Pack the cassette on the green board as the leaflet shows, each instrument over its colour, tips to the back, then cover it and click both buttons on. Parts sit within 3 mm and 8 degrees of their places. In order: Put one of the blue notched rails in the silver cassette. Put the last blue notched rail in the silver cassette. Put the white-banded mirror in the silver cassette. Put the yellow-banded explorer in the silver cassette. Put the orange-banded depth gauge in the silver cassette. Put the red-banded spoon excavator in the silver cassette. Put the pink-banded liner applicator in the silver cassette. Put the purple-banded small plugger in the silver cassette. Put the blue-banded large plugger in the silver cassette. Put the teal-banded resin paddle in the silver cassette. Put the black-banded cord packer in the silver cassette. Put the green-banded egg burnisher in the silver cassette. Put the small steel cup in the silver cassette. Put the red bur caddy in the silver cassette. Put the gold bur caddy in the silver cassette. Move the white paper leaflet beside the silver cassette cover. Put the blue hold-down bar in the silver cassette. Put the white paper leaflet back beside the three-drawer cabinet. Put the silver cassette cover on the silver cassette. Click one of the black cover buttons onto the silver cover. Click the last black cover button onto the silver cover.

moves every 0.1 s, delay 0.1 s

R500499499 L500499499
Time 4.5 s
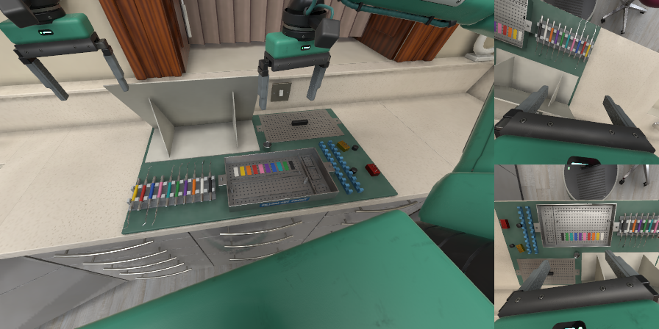C551 R525556340500600501405500469110e616516324 L418552341500600499405500469110e368510264

B497496496
B490485485
B481472471
B473462461
B470458457
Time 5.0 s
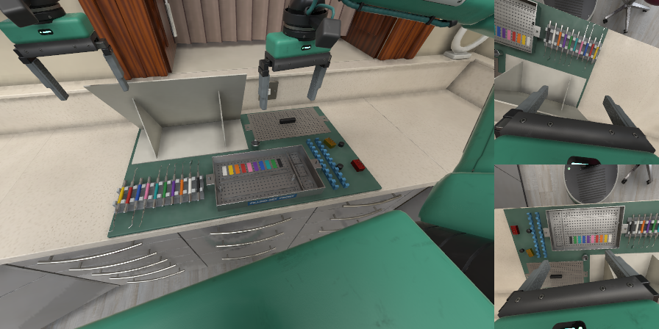C551 R526556340501600500405501469110e614516326 L419553341501600499405501469110e368510262

B473460460
B479469468
L491503500 B488482481
hold
hold
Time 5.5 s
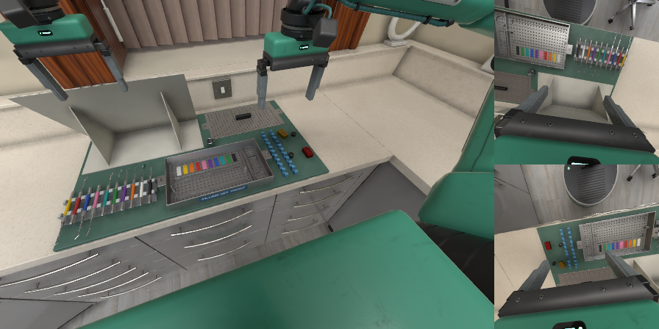C551 R524556340500600501405500469110e612516325 L417552341500600499405499469110e365510264

hold
hold
hold
hold
hold
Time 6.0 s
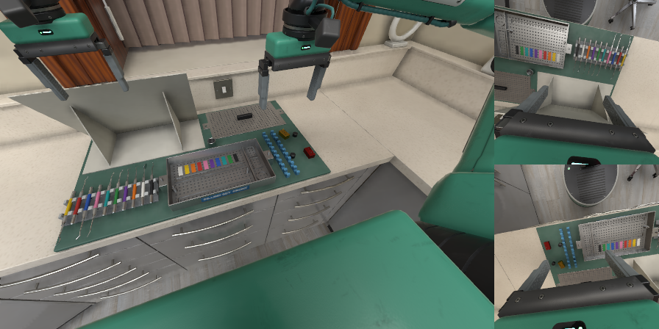C551 R525556340500600501405500469110e615516324 L418552341500600499405500469110e368510264

hold
hold
hold
L500489501500490500500
L498480505500480500500
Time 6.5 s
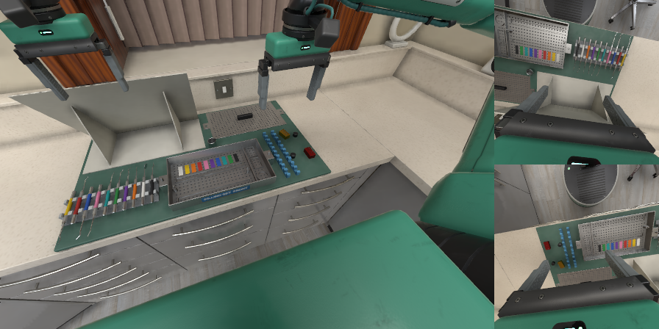C551 R525556340500600501405500469110e616516324 L418552341500600499405500468110e368510264

L496478509500470500500
L495482511500464500500e513487505
L494487512500461500500e513487504
L495489512501461501500e513488505
L495492512501461501500e513491506
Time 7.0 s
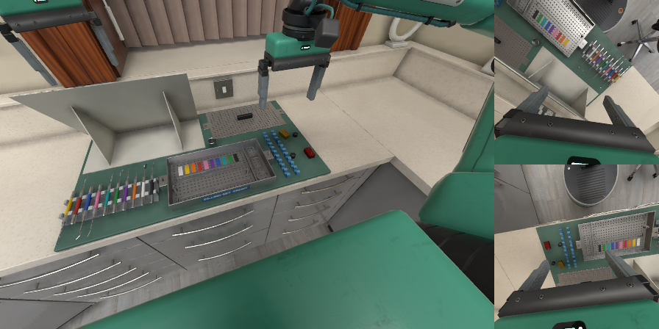C551 R525556340500600501405500469110e616516324 L416543347501600499440499420110e374504265

L495493512501460500500e513491507
L494494512500461500500e512493507
L494494512500461500500e513493508
L494495511501460500500
L495496511501461500500
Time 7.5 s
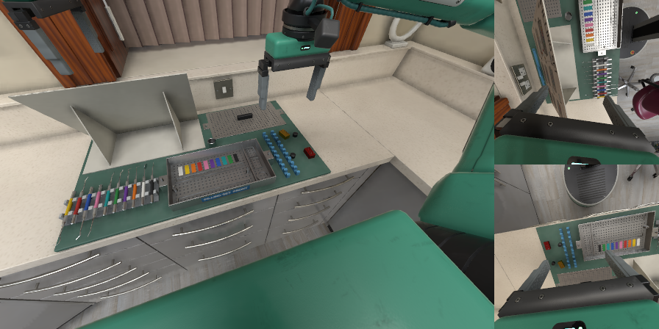C551 R525556340500600501405500469110e616516324 L413540354501600499508499400110e380499267

L495496511500461500500
L495497512500461500500e515495510
L495497512500461501500e516494509
L495497512501461501500e515496510
L494497512501461500500e514498511
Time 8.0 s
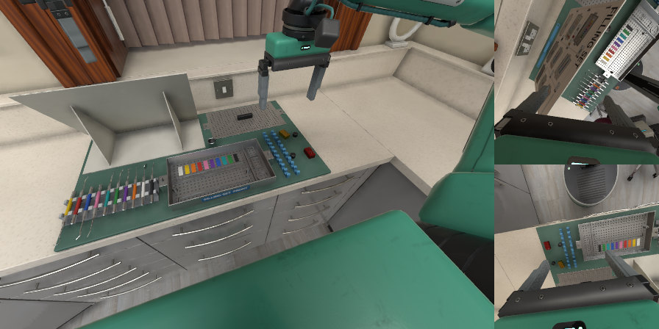C551 R525556340500600501405500469110e616516324 L410539360500600499571499430110e386496271

L494497511501461500500
L494496511500461500500
L495496511500461500500
L495497511500462500500
L495497511500465501500
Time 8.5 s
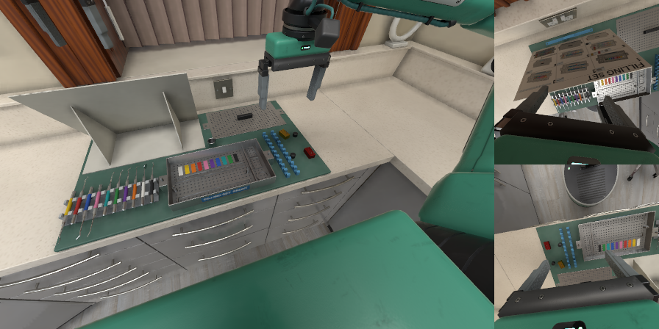C551 R525556340500600501405500469110e616516324 L407537367501600499600499493110e393495275

L495498508500472501500e508508513
L497498505501480500500e504508510
L498499501501490500500e502505506
hold
L500499498500500500500
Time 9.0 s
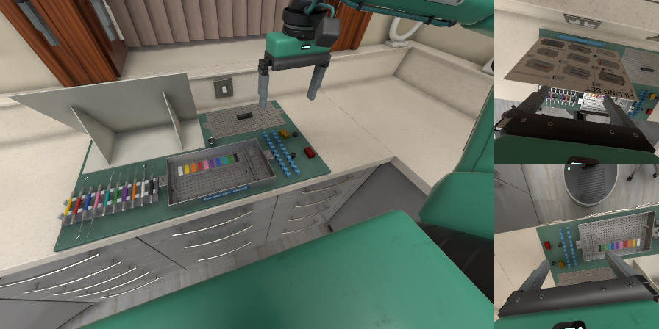C551 R525556340500600500405500469110e616516324 L406536371500600500595500531110e397496279

hold
R501499501500500500460
R505495510500500500460
R510492521500500500460
R516495532501500500460
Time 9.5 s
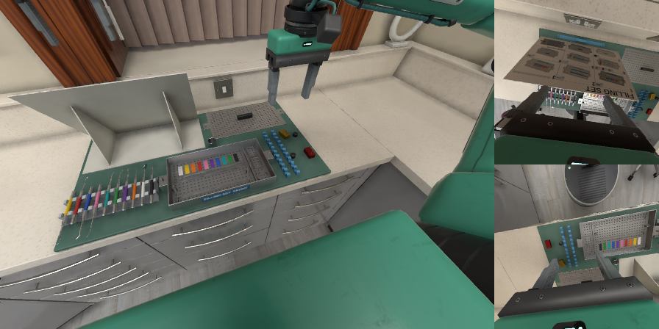C551 R527555343500600500405500469063e616516324 L406536371500600499595500531110e397497279

R520504538501500500467
R518519533e507514502
R512533523e507515502
R507540514e505516503
R505541508
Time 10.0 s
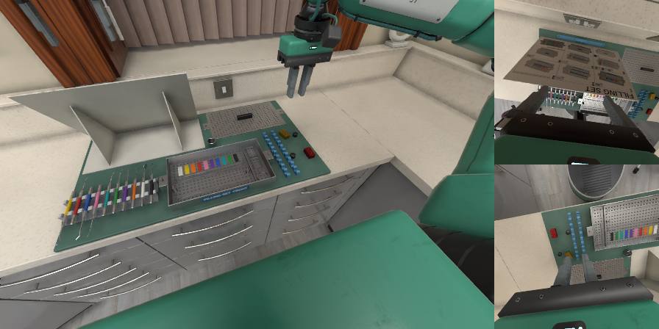C551 R535564359500600500405500469022e620523324 L406536371500600499595500531110e396496279

R503540505
R502539504
R502538503
R501537502e500511504
R501536500
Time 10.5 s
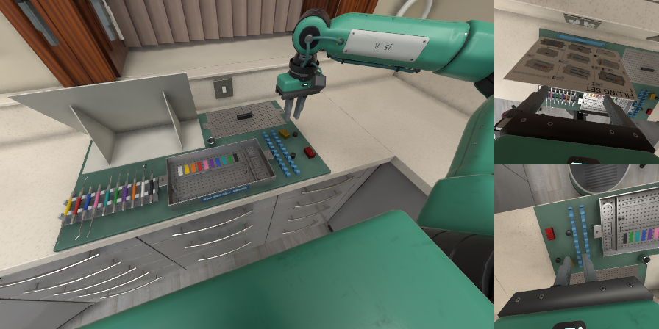C551 R537585362500600501405500469022e622532326 L406536371500600499595500531110e396496279

R500535499
R500534499
R501534500
R500533500
R500531499e496508505
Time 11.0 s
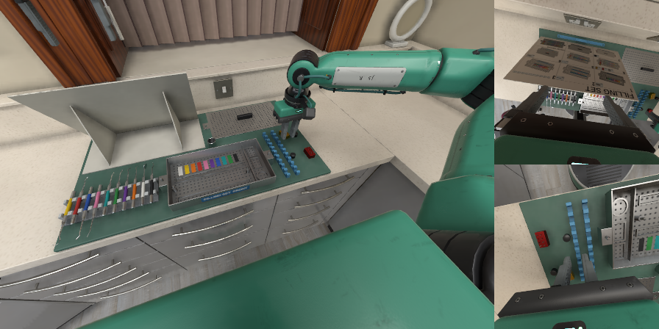C551 R537604363500600501405501469022e623538327 L406536371500600499595500531110e396496279

R500525498
R500519498
R499511498
R499503499
hold
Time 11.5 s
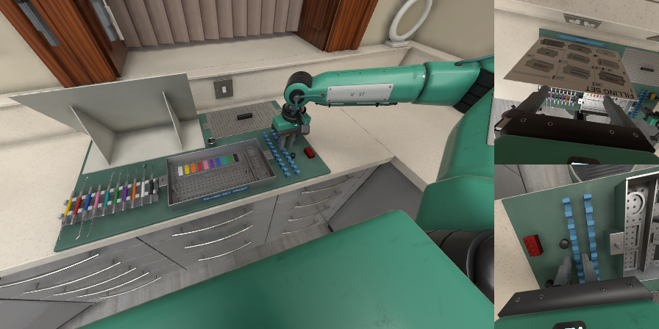C551 R537615363500600501405500469022e622542329 L406536371500600499595500531110e396496279

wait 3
R500498498
hold
R499498498
hold
hold
R499504500500501500500
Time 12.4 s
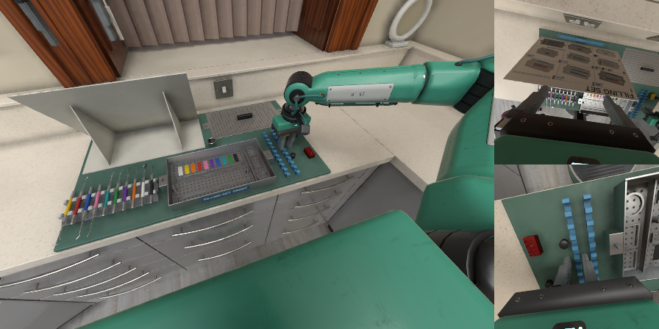C551 R537615363500600501405500469022e622542329 L406536371500600499595500531110e396496279

R499509501
R499511501
R499509500
R500507499
R500504499
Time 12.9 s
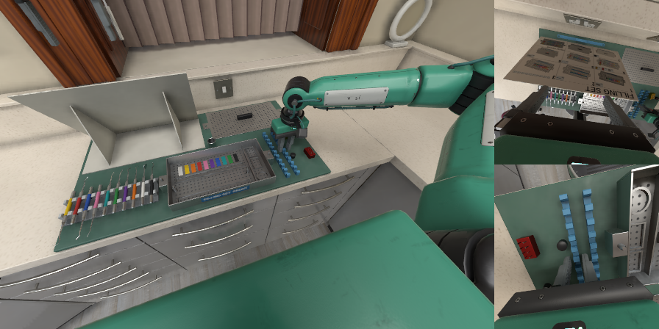C551 R537619363500600501405500470022e621543330 L406536371500600499595500531110e396496279

R500502499
R499500499500500500478
hold
hold
hold
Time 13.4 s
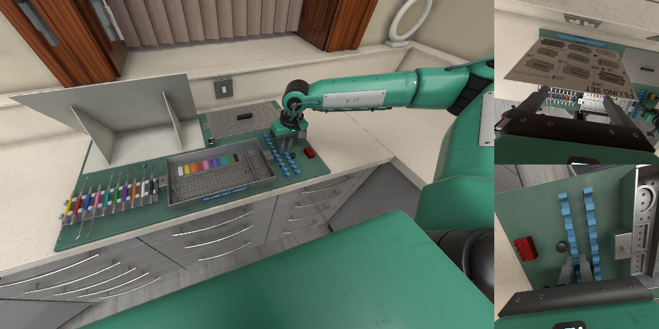C551 R537621364500600501405500470012e621544330 L406536371500600499595500531110e396496279

R500497499
R499486499
R496473498501502500500
R488466494501508500500e491483503
R478466490500516500500e483480508
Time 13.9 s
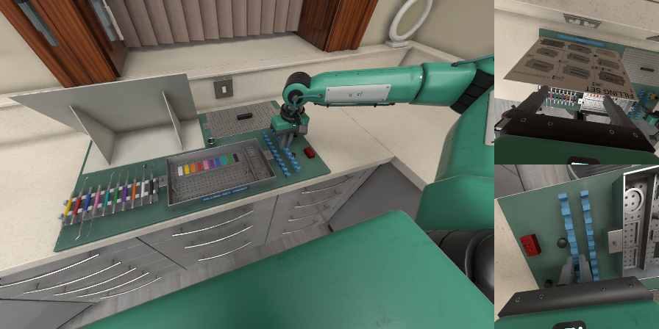C551 R536614363500600501404500472011e621543329 L406536371500600499595500531110e396496279

R466474486499523499500
R457484482499529500500
R451492480500533500500
R449497479500535500500
R449499479500535501500e452487519
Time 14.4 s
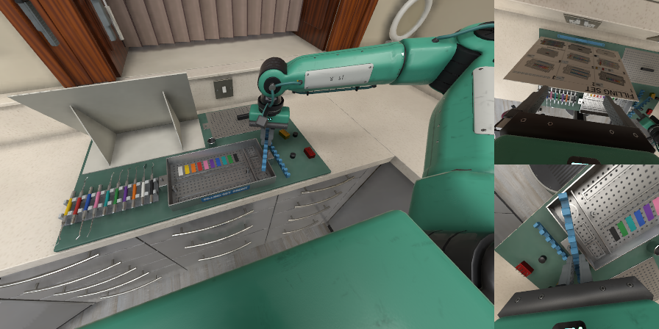C551 R516604355501600501402501520011e608534336 L406536371500600499595500531110e396497279

R450499479500535501500
R450498479501535501500
R450499479501536501500
R452501480500534501500e448493509
R454504481500532501500e449493506
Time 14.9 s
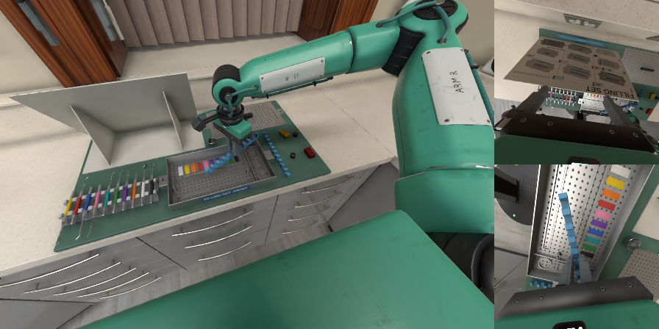C551 R489604345500600501433499574011e582528345 L406536371500600499595500531110e397496279

R460511484500528500500e454499505
R467518486500524501500e460505504
R480521491500515501500
R491519495501508501500
R498512498
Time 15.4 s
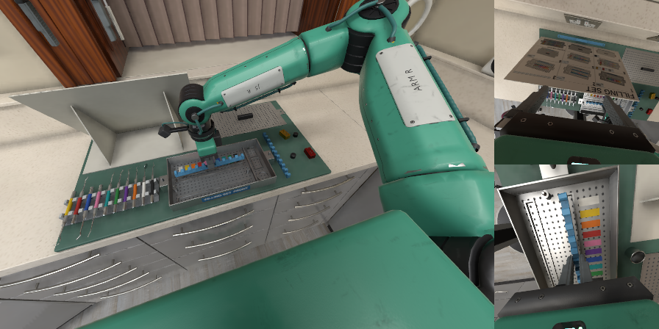C551 R472613339500600501468499595011e561527347 L406537371500600499595500531110e397496279

hold
hold
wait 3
R501499500
hold
hold
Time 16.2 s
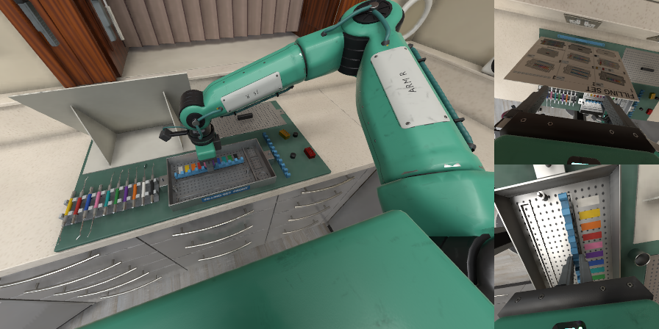C551 R472615339500600502470498595011e559529348 L406537371500600499595500531110e397496279

hold
R500504500499500500500
R499508500
R499510500499500500500
R500508500
R501506499
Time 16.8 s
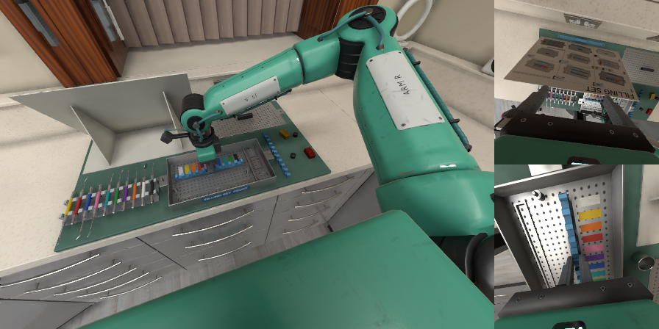C551 R471618339500600500470500595011e558531348 L406537371500600499595500531110e397496279

R501504498
hold
R501501499500500500510
R501500499500500500508
hold
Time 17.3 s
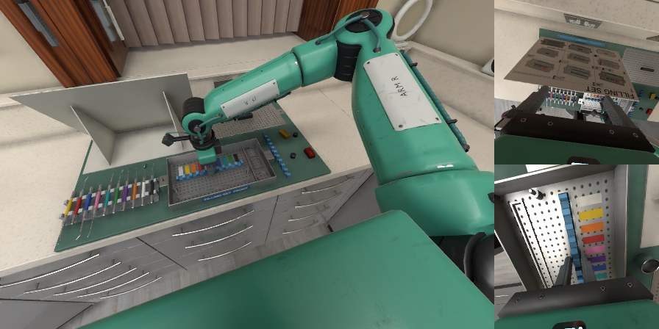C551 R472620339500600500469500595021e558532349 L406537371500600499595500531110e397496279

hold
R500497499
R500487500
R502476500500499500500
R511469503500492500500
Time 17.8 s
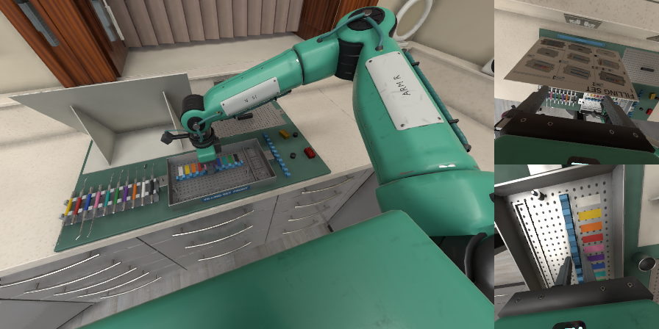C551 R472617339500600500469500595019e558531348 L406537371500600499595500531110e397496279

R522469507500483500500
R533476512500474500500
R540484515500468500500e543499495
R545491517500465500500
R546495516500464500500
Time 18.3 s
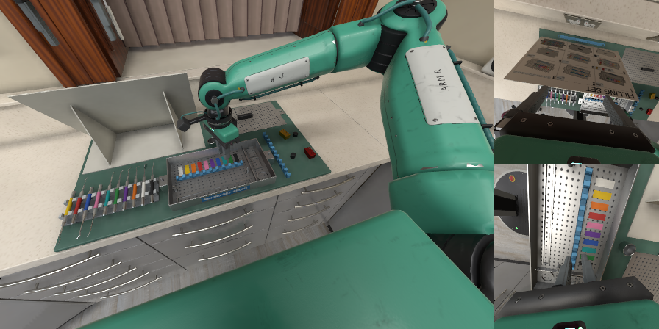C551 R484605344500600500439500579019e574527346 L406536371500600499595500531110e397496279

R547497517500463500500
R548499517500463499500e545511489
R547501517501463499500e542510487
R545502516501464499500e539511486
R542504515500466499500e535513486
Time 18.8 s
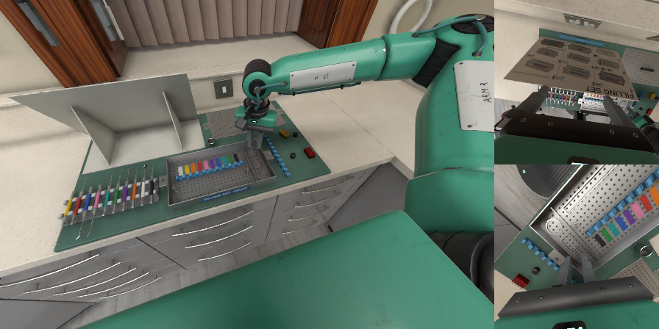C551 R508604353500600501403500525019e599532340 L406536371500600499595500531110e396496279

R538507514500468499500e530513487
R532512512500473500500e524513489
R525517509500479500500
R514520505501489500500
R505519501501496499500
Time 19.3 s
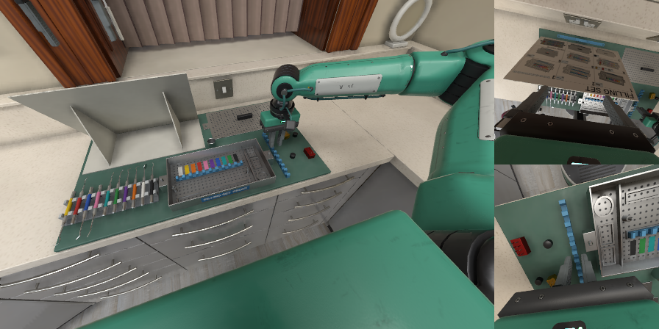C551 R527610361500600501404500473019e615539333 L406536371500600499595500531110e396497279

R500512498
R498504498500500500500
hold
R500498499
R500499499
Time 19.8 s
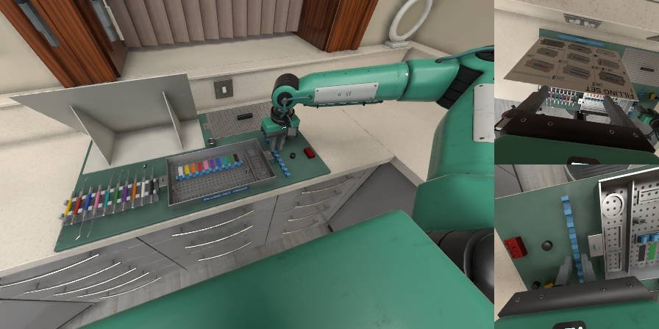C551 R528615361500600501405500470019e615542334 L406536371500600499595500531110e396496279

R499503499
R499507498
R499509498
R499509499
R500507499
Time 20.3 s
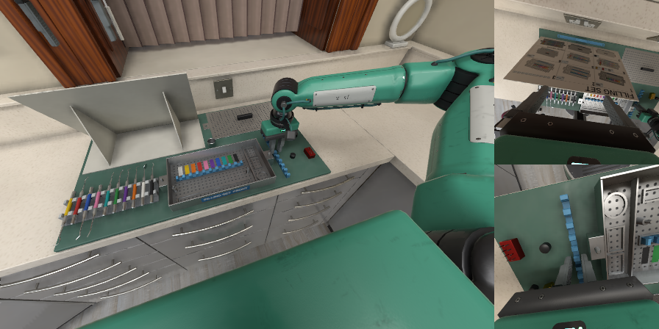C551 R528619361500600501405501470019e615543334 L406536371500600499595500531110e396497279

R500504499
hold
R499500499500500500481
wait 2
R500499499
hold
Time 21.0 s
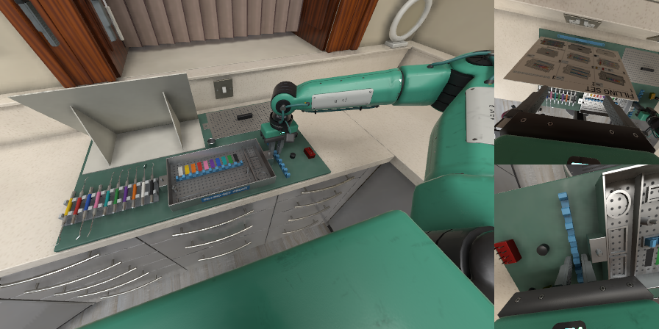C551 R528621361500600501405500470019e615544334 L406536371500600499595500531110e396496279

hold
hold
hold
R500497499
R500486499
R498473498500501500500e500488498
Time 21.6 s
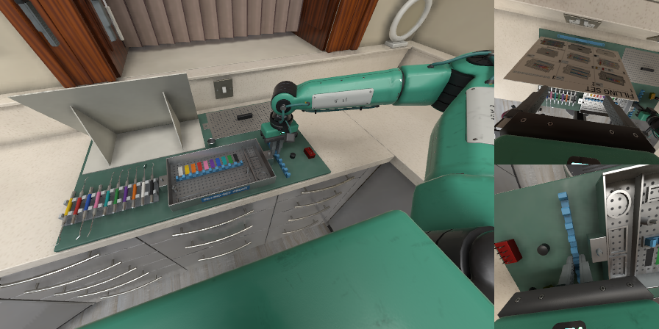C551 R528620361500600501405500470011e615544334 L406536371500600499595500531110e396496279

R493464494500505500500e497483499
R487462488500511499500e491482502
R476469480500521499500e483481507
R467477473500529500500
R460488468500534500500
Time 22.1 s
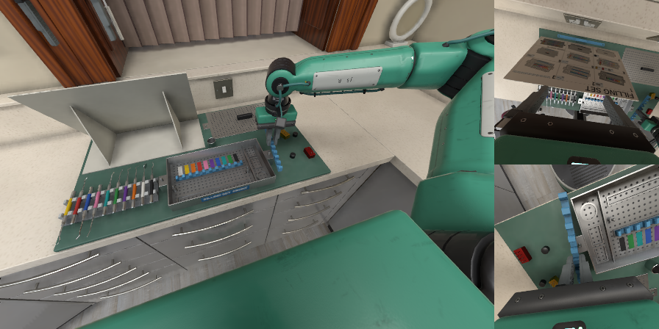C551 R521604355501600501400501492011e612536334 L406536371500600499595500531110e396497279

R458495465500537500500
R457499465500538500500e457487516
R457499464500539501500e454484513
R457499465500538501500e452485511
R457499465499538501500e449486509
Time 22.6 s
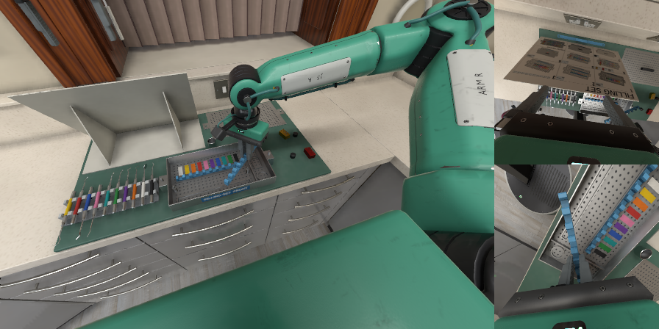C551 R499602338501600501417500555011e592527342 L406536371500600499595500531110e397496279

R459502467499536500500
R463507469500534500500
R469516475500528500500
R477524481500522501500
R487525488500514501500
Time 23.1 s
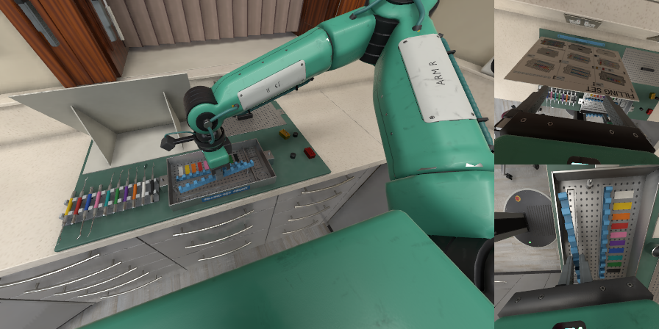C551 R480607323501600500461500592011e566522346 L406537371500600499595500531110e397496279

R495521494
R499512497500502500500
hold
R501500499
hold
hold
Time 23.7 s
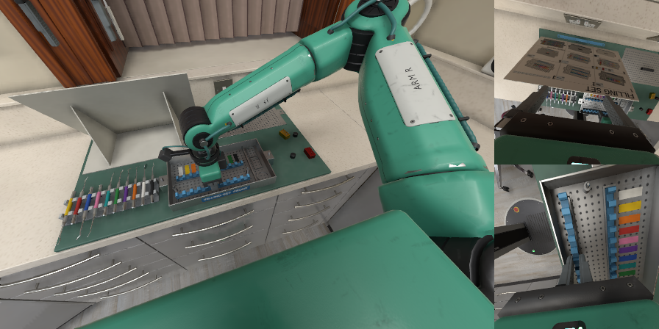C551 R477614321501600500470500595011e559526347 L406537371500600499595500531110e397496279

hold
R501503500501500501500e500500500
R501507500e498501500
R501509499
R500509499
R500507499
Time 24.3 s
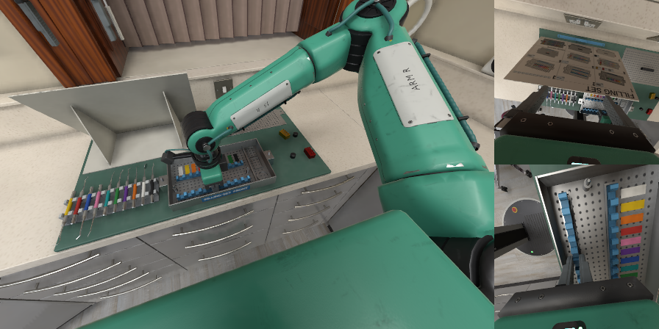C551 R477617321500600501469499595011e559526347 L406536371500600499595500531110e397496279

R501504499
R501502499
R501500499500500500510
R500500499500500500508
R500497500
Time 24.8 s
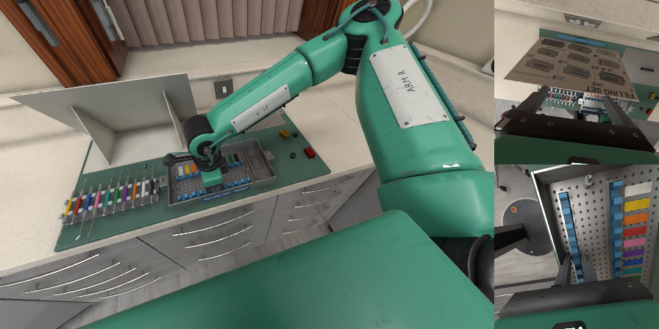C551 R477620321500600501470499595021e558528348 L406536371500600499595500531110e397496279

R500486500
R501473500 L501498497500500500460
R503462501500499500500 L504491487500500500460
R505458505500496500500 L508485475500500500460
R513463515500491499500 L512485461501500500460
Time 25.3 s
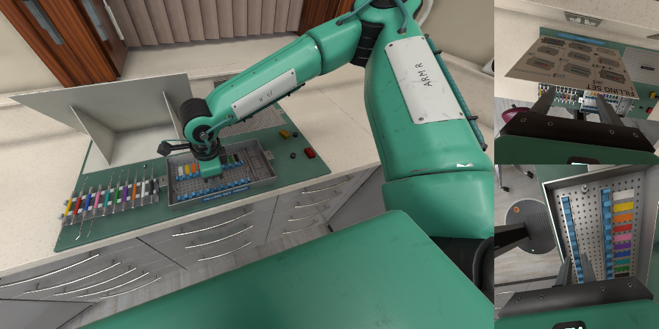C551 R478610321500600501469499595019e561523346 L406536369500600499595500531080e396495277

R523473527501486499523e533495495 L515490452500500500460
R531486537501481498500e538503497 L516495447500500500474
R534495542501478498500e538510498 L517499447
R535500542501478498500e536514498 L516509449
R536501543502477498500e536513496 L515520453e475506473
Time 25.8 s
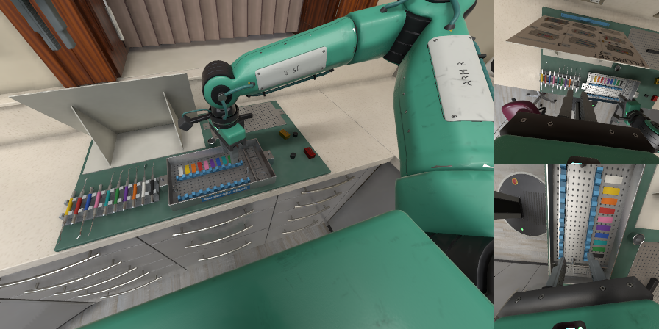C551 R491599339502600502441500581042e578522344 L414532344500600501595500530015e386486257

R536500543502477498500e533511494 L512530461e475513482
R535500543502477498500 L509537469
R535499543503478498500 L507541477
R535500543503478498500 L506542482
R535500543503477499500 L505543485
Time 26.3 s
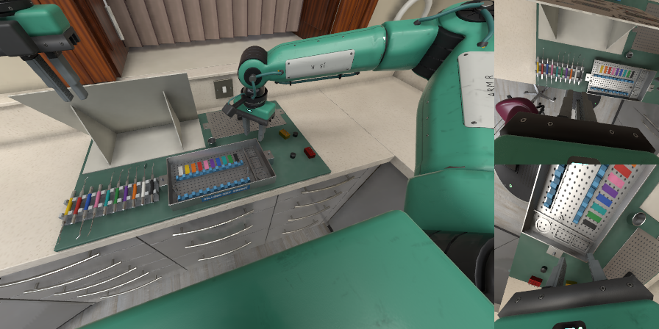C551 R510598362504600507414500551042e597528340 L419549327500600500595500531015e374490246

R535499544502477499500e523509492 L503543488
R534498543502477499500e519507492 L503541490e487518508
R534499542503477499500e517508493 L502540491e486522510
R533503540503478499500e514511495 L501540493
R530507537503480499500e510511497 L501540494
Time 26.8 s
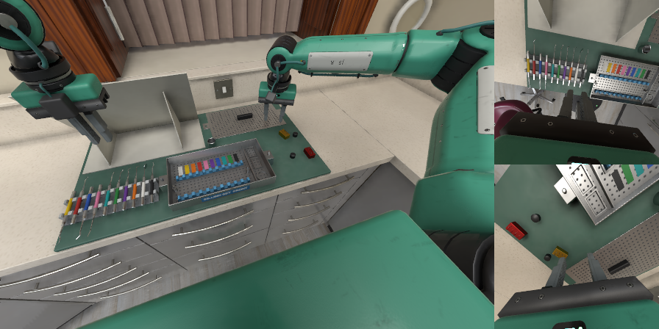C551 R528599384501599511401500512042e609533336 L421572322500600499595500531015e367498248

R520513524502487500500 L502538495e493517512
R510516512501493500500 L501538495e489525513
R503511503 L500537496e490526514
L500536497e495519513
L501535497
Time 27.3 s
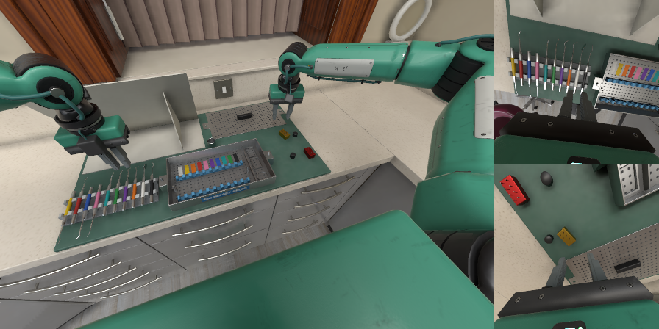C551 R536605393500599513400500495042e612538335 L421592320500600499595500531015e363509253

L501535497e495521513
L501533498e492526512
L500529499e494524511
L499526499e497516509
L500520499
